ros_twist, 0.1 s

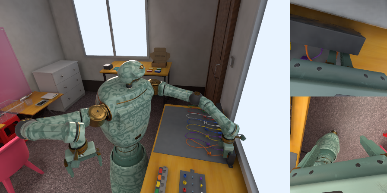R 298 -427 259, 0 1 -100, -36 -93 -1, 110. L 668 256 43, 3 3 -100, 50 -87 -1, 12. Base. Camera 825 -555 860, -63 61 -48, 71 70 -5

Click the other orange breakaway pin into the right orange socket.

right_twist: {linear: {x: 0.000, y: 0.000, z: 0.000}, angular: {x: 0.00, y: 0.00, z: 0.00}}
right_gripper: {position: 0.110}
left_twist: {linear: {x: 0.000, y: 0.000, z: 0.000}, angular: {x: 0.00, y: 0.00, z: 0.00}}
left_gripper: {position: 0.023}
cmd_vel: {linear: {x: 0.000, y: 0.000}, angular: {z: 0.00}}
